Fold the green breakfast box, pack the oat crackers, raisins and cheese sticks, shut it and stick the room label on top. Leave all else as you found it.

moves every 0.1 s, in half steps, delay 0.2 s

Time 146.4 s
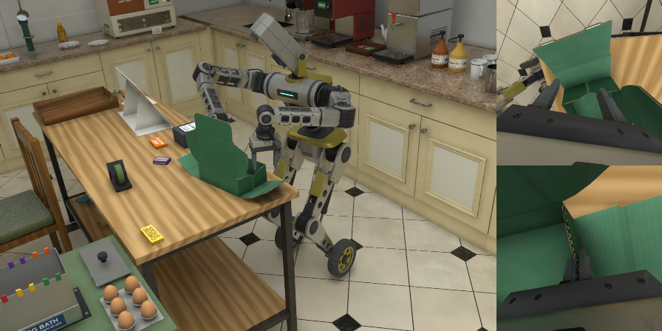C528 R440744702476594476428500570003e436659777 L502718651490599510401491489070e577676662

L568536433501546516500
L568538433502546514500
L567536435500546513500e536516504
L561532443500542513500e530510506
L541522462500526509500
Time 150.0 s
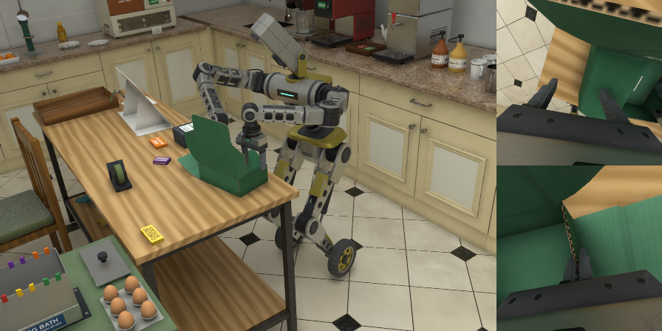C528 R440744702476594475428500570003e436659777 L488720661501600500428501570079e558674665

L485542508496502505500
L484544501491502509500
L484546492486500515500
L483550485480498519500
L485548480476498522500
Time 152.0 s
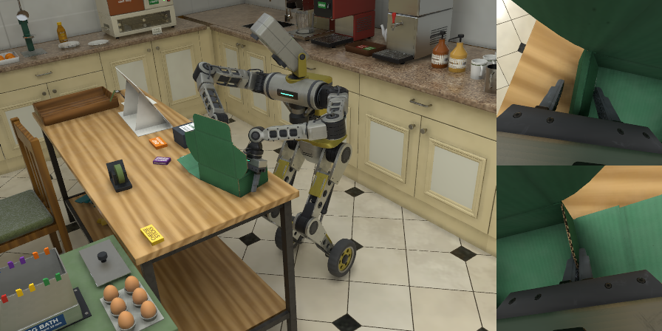C528 R440744702475594475428500570002e436660777 L479743659474593474429500570033e564685662

hold
L496514498
L496522498
L496530498499502502496
L496538500
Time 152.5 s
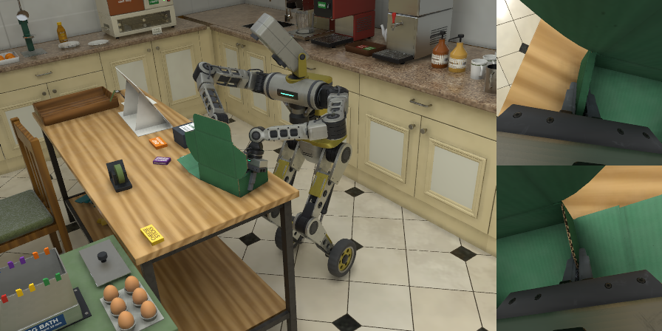C528 R440744702475594475428500570002e436660777 L480743659474593474428500570011e565685662

L496546500
L496550500
L496552500
hold
hold
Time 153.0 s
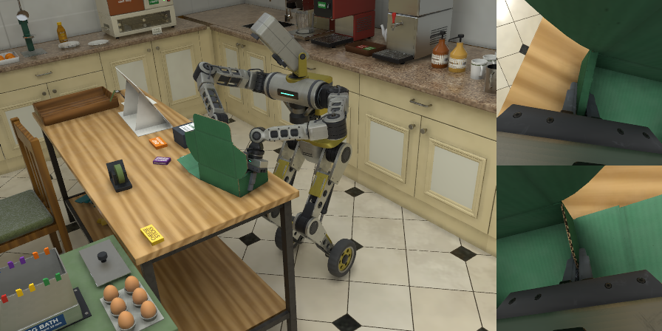C528 R440744702475594475428500570002e436660777 L480744658474593472428500569010e565685662

hold
hold
hold
L495534502503504499520
L495520502
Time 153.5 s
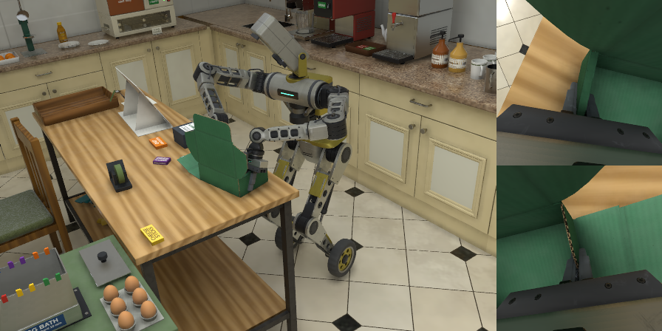C528 R440744702475594475428500570002e436660777 L480744658474592472428500569010e565686662

L494508499
L495500497
hold
L495502497
L496504498
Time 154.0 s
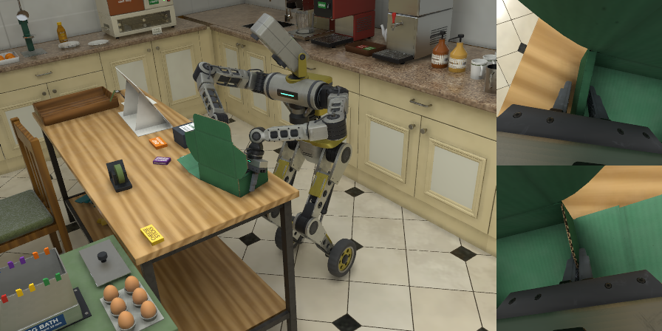C528 R440744702475594475428500570002e436660777 L480744659474593475429499571030e565685662

hold
L498504499498500499479
L498506499
hold
L495506502499500502497
hold
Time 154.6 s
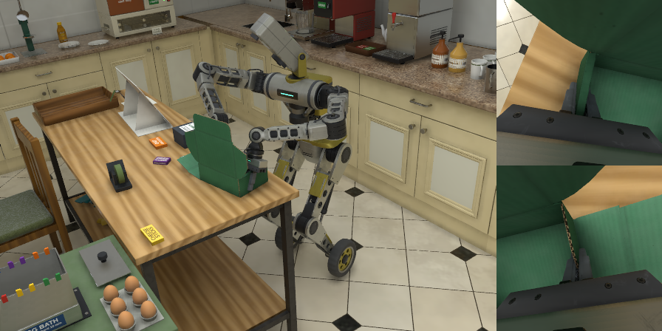C528 R440744702475594475428500570002e436659777 L480743658474593473429500570009e565685662

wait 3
L495504502
hold
L495506502
L495512502
L495520502
L495528502
L495538502
L495544502500502500500
L496550503
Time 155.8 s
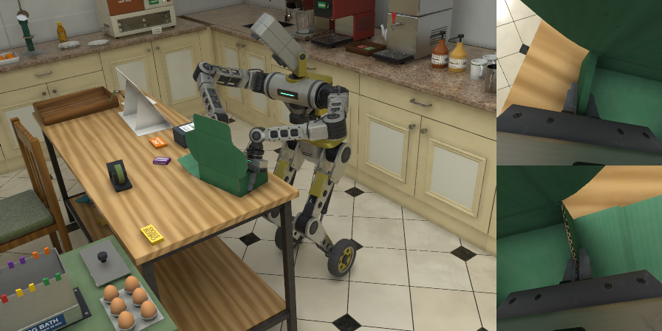C528 R440744702475594475428500570002e436660777 L480743658474593473428500570009e565685662

L496552503
hold
hold
hold
hold
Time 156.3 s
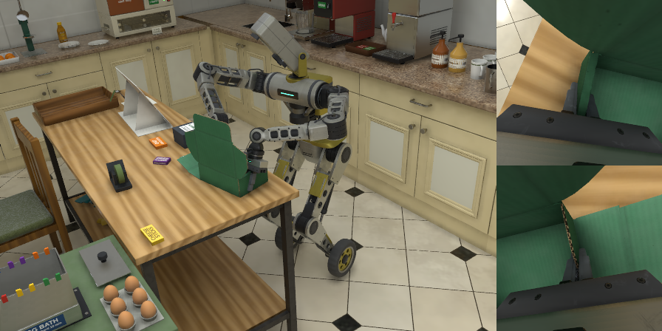C528 R440744702475594475428500570002e436660777 L480744658474592472428500570009e565686662

hold
L496534503503502499521
L496520503
L495508502
L496500500
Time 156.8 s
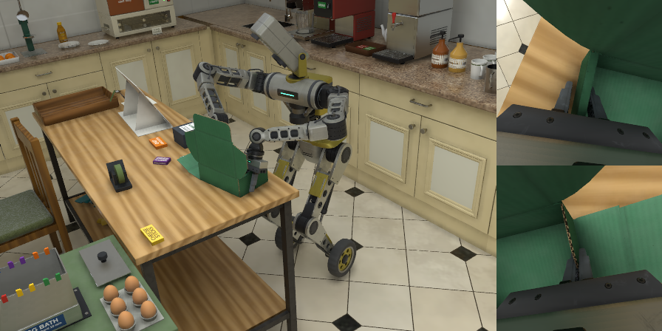C528 R440744702475594475428500570002e436660777 L480744659474593475429499570030e565686662

L496500500
hold
hold
L496504498498500499478
hold
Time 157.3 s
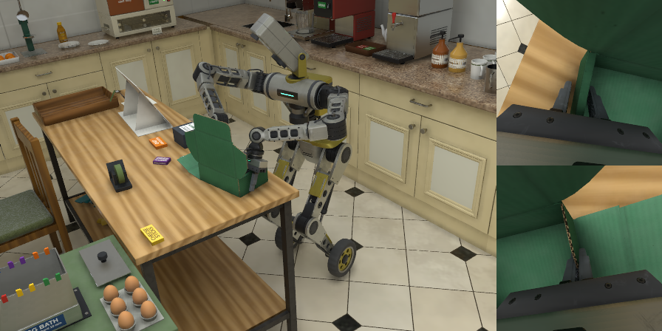C528 R440744702475594475428500570002e436659777 L480743659474593474429499570030e565685662

L498506499
hold
hold
L496504503499502502497
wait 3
L496512503
L496520503
L496528503
L496538503
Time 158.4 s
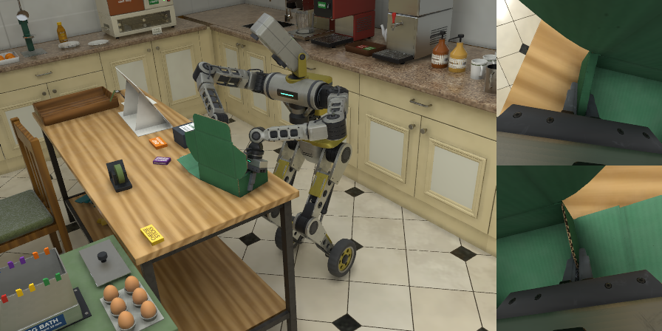C528 R440744702475594475428500570002e436659777 L480743658474593473428500570009e565685662

L496544503
L496550503
L496550503501502498505
hold
hold
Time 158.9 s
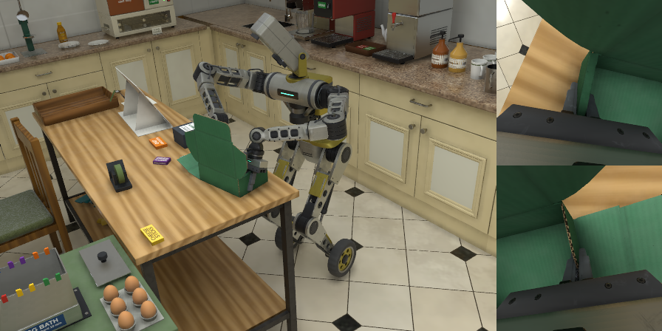C528 R440744702475594475428500570002e436660777 L480744658474592473428500570009e565686662

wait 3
L496554503
L496558503e497516501
L496560503e497516501
L496562503
hold
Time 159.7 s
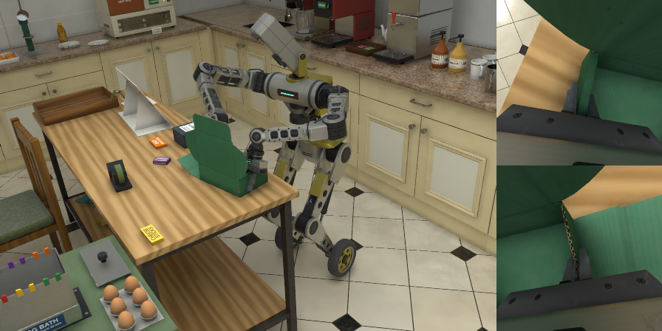C528 R440744702475594475428500570002e436660777 L480744658474593473428500570009e565685662

L496562503
hold
hold
L499552502501502498510
L499544502501502498505
L499542502
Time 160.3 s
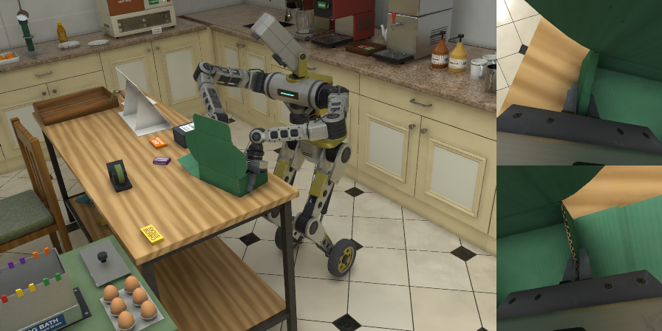C528 R440744702475594475428500570002e436660777 L480744658474593473428500570011e565685662

L498540499497500501500
L499546497
L499552497
L500556496
L500558496
hold
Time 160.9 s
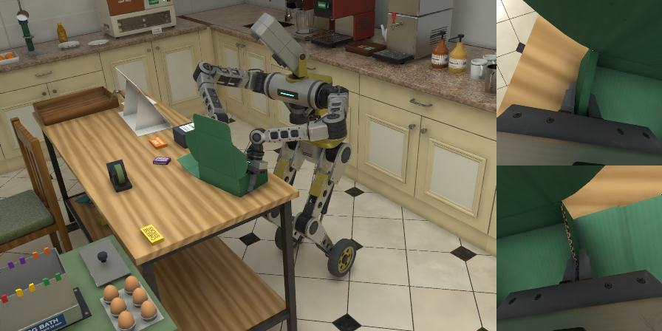C528 R440744702475594475428500570002e436660777 L480745659473593476429498571014e565686662

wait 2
L500538496494498499520
L500520496
L500508496
L498500495
L497498496
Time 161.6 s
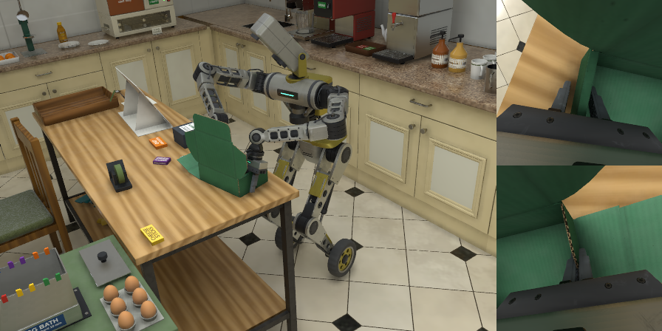C528 R440744702475594475428500570002e436660777 L480744659475594476429499571034e565685662

L497498496
hold
hold
hold
hold
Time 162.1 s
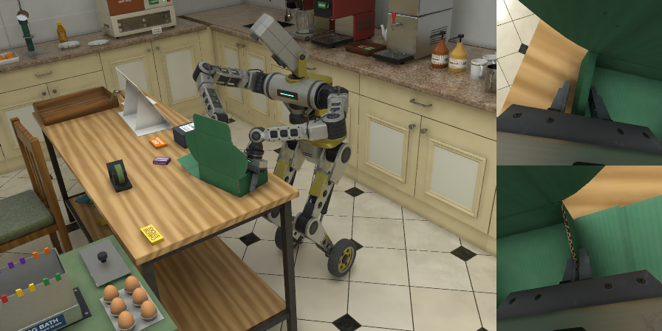C528 R440744702475594475428500570002e436659777 L480743658474593474429500570035e565685662

hold
L501504498
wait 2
L501504498500500500497
hold
L498504499500500500497
hold
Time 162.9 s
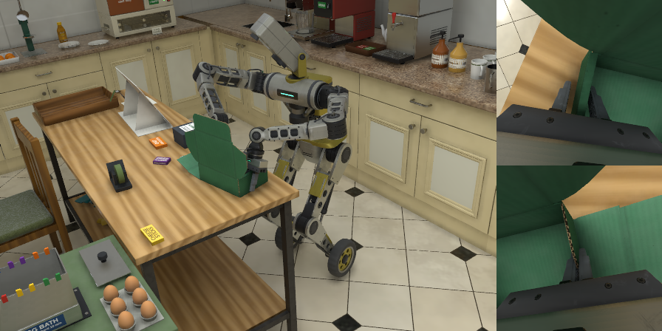C528 R440744702475594475428500570002e436659777 L480743658474593473429500570029e565685662

L498504499500502500497
hold
L499504497500500500497
hold
L499504497500500500497
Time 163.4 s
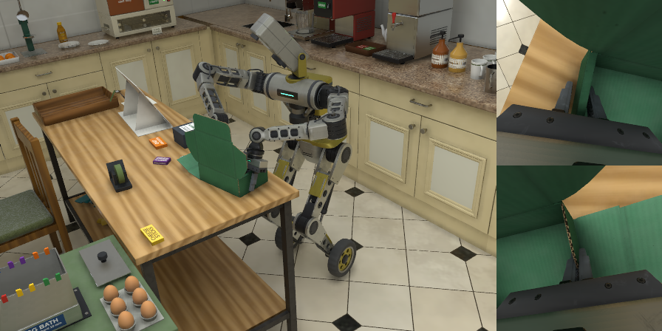C528 R440744702475594475428500570002e436659777 L480743658474593474429500571023e565685662

hold
L499504497500500500497
hold
L499504497500500500497
hold
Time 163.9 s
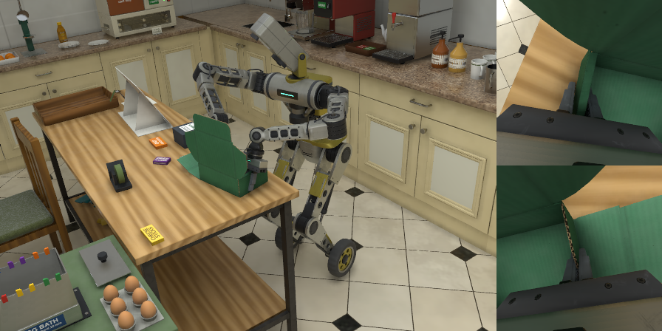C528 R440744702475594475428500570002e436659777 L480743658474593474429500571018e565685662

L499504497500500500497
hold
L499504497500500500497
hold
hold
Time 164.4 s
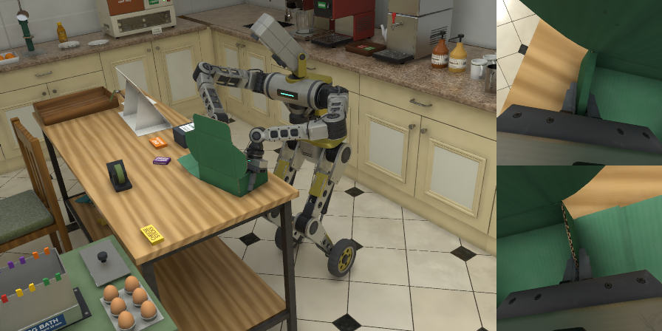C528 R440744702475594475428500570002e436659777 L480743658474593474429500570009e565685662

hold
L498508499
L498514499
L498522499500500500500
L498528499
L498536499
L500542500
L500548500
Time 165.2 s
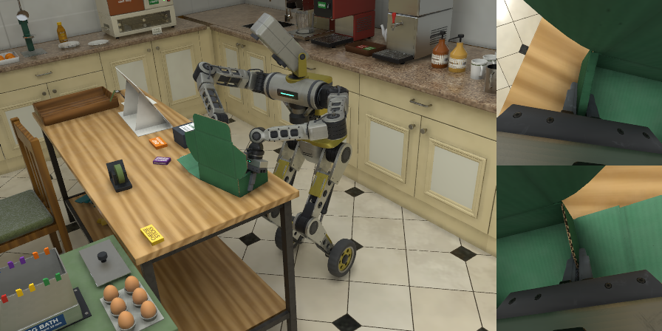C528 R440744702475594475428500570002e436660777 L480744658474593473428500570010e565685662

L500554500
L498556499
L498556499
hold
hold
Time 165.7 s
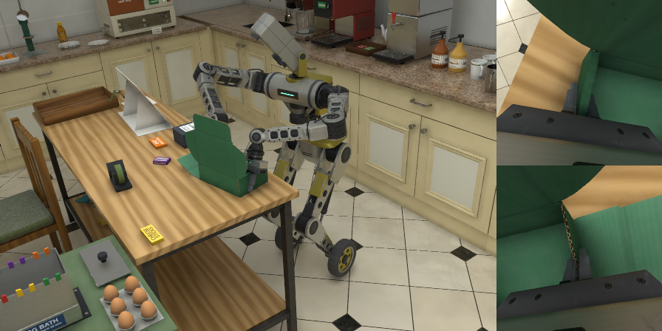C528 R440744702475594475428500570002e436660777 L480745658474593474428500570010e565686662

L498538499
L498522499
R500514500 L496510498
L496500498
R499510502 L495498497
R499508502 L495498497
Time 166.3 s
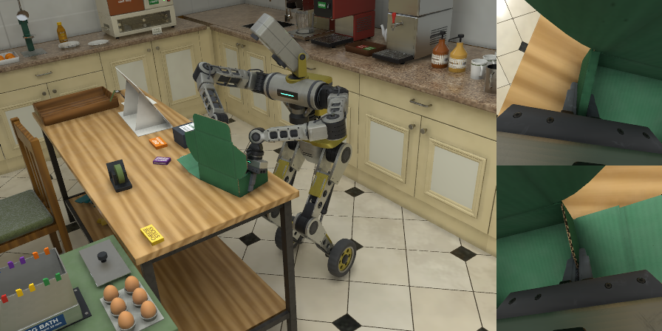C528 R440744702475594475428500570002e436660777 L480744659476594475429500570010e565685662

R500506500
R500504500
hold
L498500499
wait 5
L499498502
hold
hold
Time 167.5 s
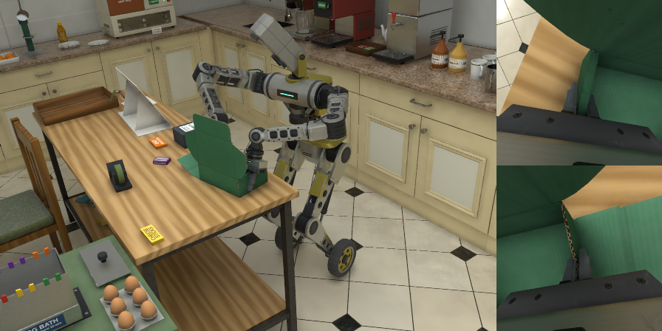C528 R440744702475594475428500570002e436659777 L480744658475593474428500570009e565685662

hold
R502504501501500498512 L498500499498502504506
hold
hold
L500504500498500499497
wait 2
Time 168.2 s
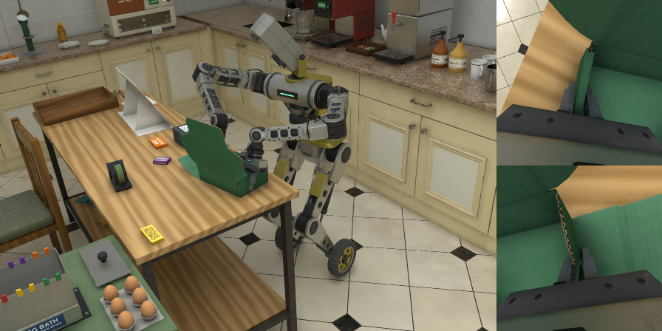C528 R441744702476594475428500570014e436660777 L480743659474593474429500570016e565685662

hold
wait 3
R499498502
hold
hold
hold
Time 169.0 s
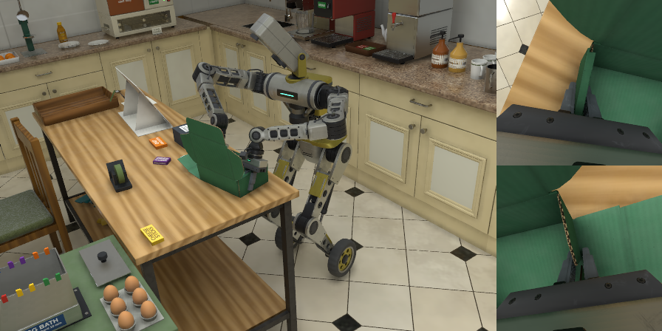C528 R440744703476594476428500570014e436659778 L480743659474593474429500570015e565685662

R503500504504500495506 L500504500500500500493
R505498507509502491500 L500504500500500500493
R507496508513502486500
R509496509516500485500 L501508498
R507498508512500488500 L501516498
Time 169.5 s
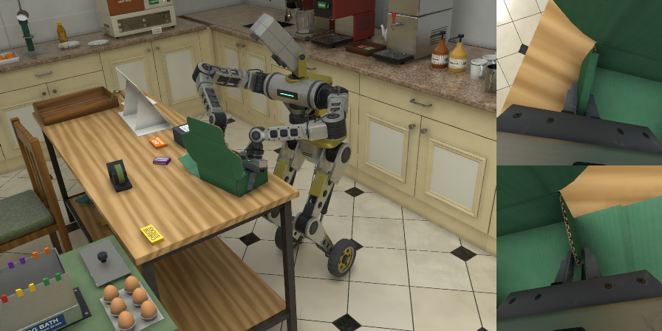C528 R442743704483597482429500570020e436660778 L480743659474593474429500570009e565685662

R506500505508500493500 L501524498
R504500502504500495500
R500502500 L501526498
hold
hold
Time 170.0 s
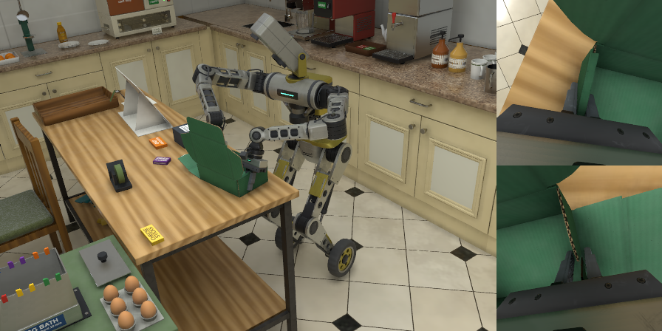C528 R443743705488598487429500570020e435662777 L480743659473593473429500571009e565685662

hold
hold
R497502496
hold
hold
R499502497
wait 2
R499502497502500501480
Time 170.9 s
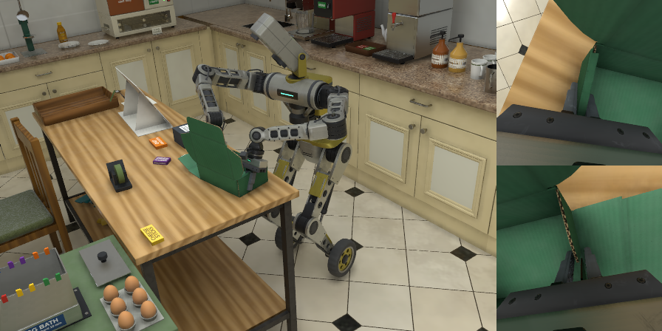C528 R443743705488598487429500570020e435662777 L480743659473593473429500571009e565685662

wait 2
R498502499
R498504499
hold
R498508499
R498514499
R498520499 L501526498
R498526499 L501532498
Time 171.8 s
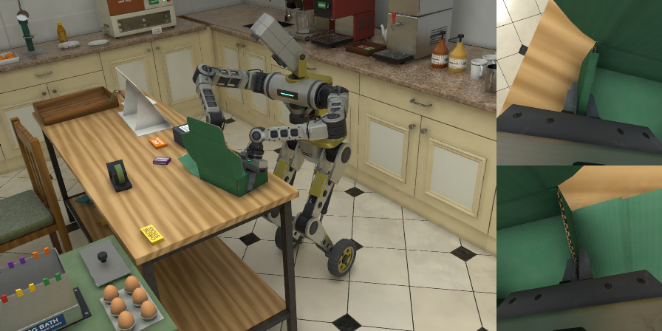C528 R443743705488599488429500570003e436662777 L480743659473593473429500571009e565685662

R498532499 L501538498
R498536499 L501544498
L503546499
hold
R496522498
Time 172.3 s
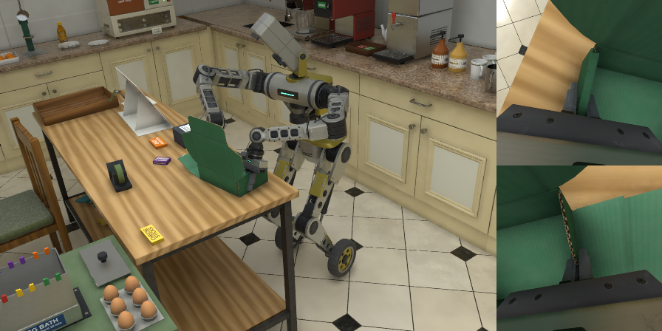C528 R443745705487598487429500570003e436663776 L480744659473593473429500570010e565685662

hold
hold
R496514498501500498511 L501542498501500498495
R498506499
R499498502 L503536499
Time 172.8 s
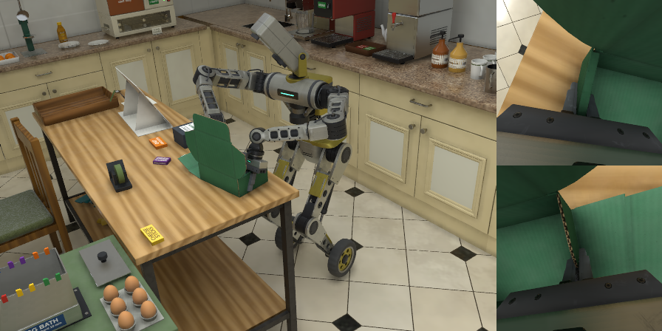C528 R443746705488599488429500570013e435663776 L480744659473593473429500570009e565686662

R501492503 L503530499
R505490504
R506490505
R505494504
hold
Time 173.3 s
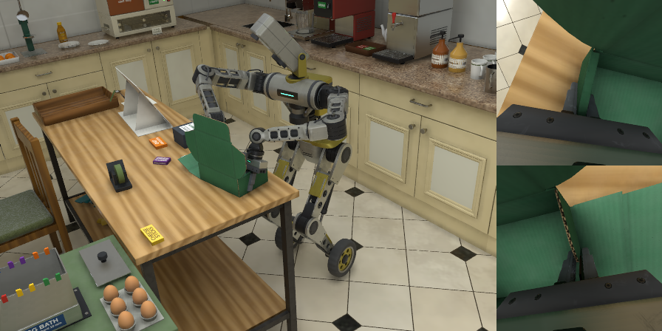C528 R444743707488599488429500570014e435662778 L480744659473593473429500571009e565685662

R499502497
hold
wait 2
R499502497500500500486
hold
hold
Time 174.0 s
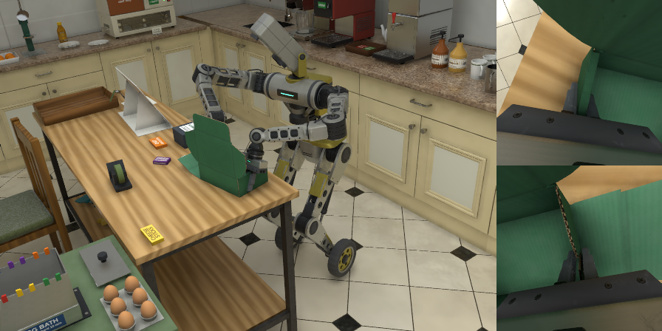C528 R445743707488599488429500570008e435661778 L480744659473593473429500571009e565685662

hold
R498504499
R499508497502500496500
R497512496504500495500
R497516496505500494500
R497520496505500494500
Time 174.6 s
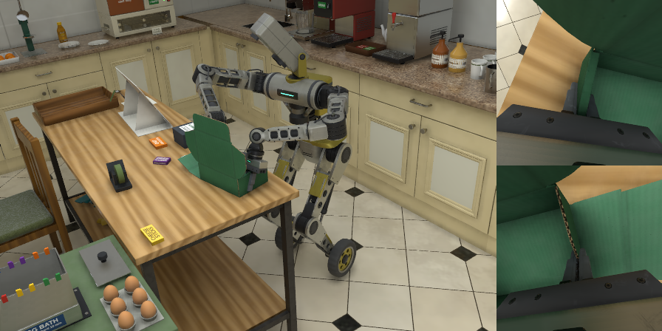C528 R444743707490599490429500570002e435662777 L480744659473593473429500571009e565685662

R495522496505500494500
R495522496
hold
R495520496501500498500
hold
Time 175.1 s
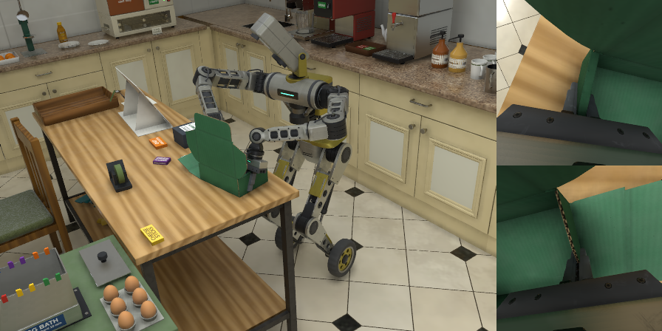C528 R445744707493600493428500570002e435664776 L480744659473593473429500571009e565686662

hold
R496512498501502498540
R497506501500502500540e502492501
R498498499500500500540
R501486498500500500540
R501468498501500498532
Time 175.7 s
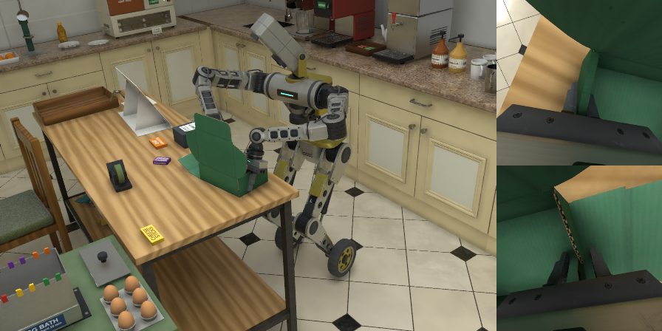C528 R445744707493600493429500570048e436663776 L480744659473593473429500571009e565685662

R498446499
R493422501
R486410511499502497500
R467418531500510487500
R446440552500516478500e475492570
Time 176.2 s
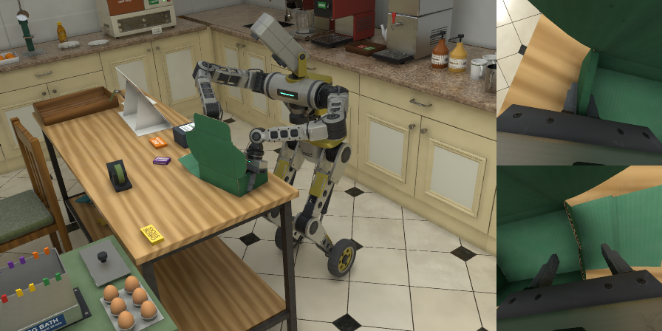C528 R443725709495600493429502571080e436657781 L480744659473593473429500571009e565685662

R428468565500516478500e471504579
R423486572500514482500e472514582
R420504574497512488500e474522581
R419512576497510492500e479526581
R420516574496510494500e484526574
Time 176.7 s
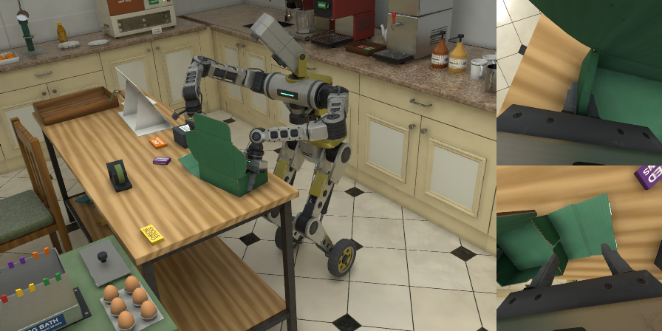C528 R426719726510599490440514579080e429658802 L480744659473593473429500571009e565685662

R420522573497510492500e489528568
R428538565497510492500e492532558
R443552554496510494500
R464540534497506496500
R482520514499502497500
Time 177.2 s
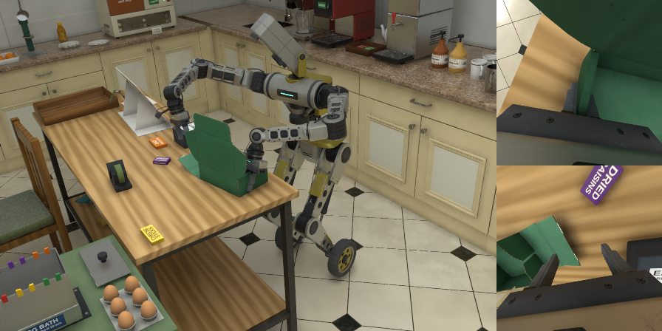C528 R408726744515598485448521583080e426666819 L480744659473593473429500571009e565685662

hold
hold
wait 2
R497530496499494502500
R496556494499490502500
R499568493500490500500
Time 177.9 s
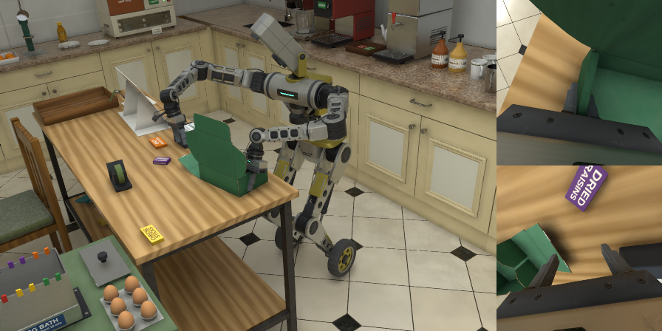C528 R406731746516597484448522582080e425669820 L480744659473593473429500571009e565685662

R503558490
R513536482498498499500
R525512472496498498500
R527488471494500495500e502490492
R526470473491500491500
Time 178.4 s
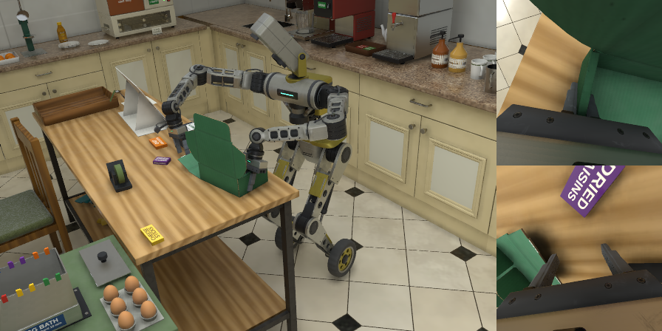C528 R408742743517597484444523579079e424673817 L480744659473593473429500571009e565685662

R530458470493500492500
R534452467
R538448458500496500500
R541444451501492503500
R548446443506486510500
